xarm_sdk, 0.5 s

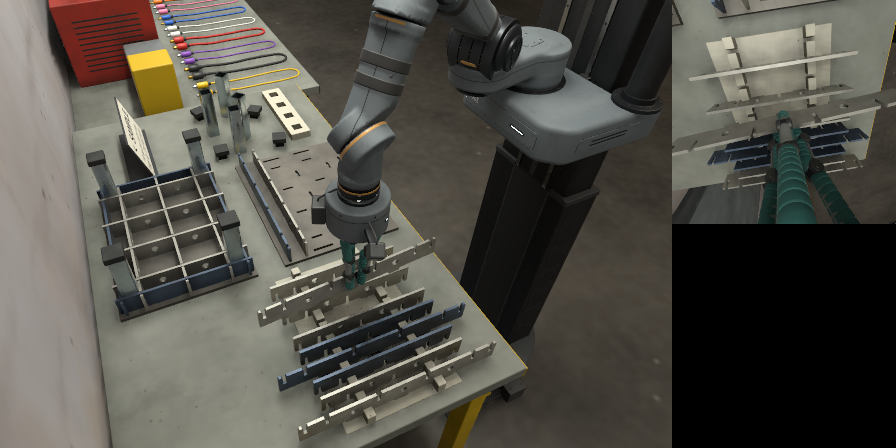R 538 184 102, 1 0 -100, -83 -56 -1, 11. Base. Camera 806 684 783, -30 -65 -70, -91 42 0
arm.set_servo_cartesian([538.2, 184.1, 102.0, -179.7, -0.3, -56.1])
arm.set_gripper_position(75)
base.move(0.0, 0.0, 0.0)

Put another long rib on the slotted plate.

arm.set_servo_cartesian([523.1, 103.3, 111.7, -180.0, 0.1, -36.4])
arm.set_gripper_position(3)
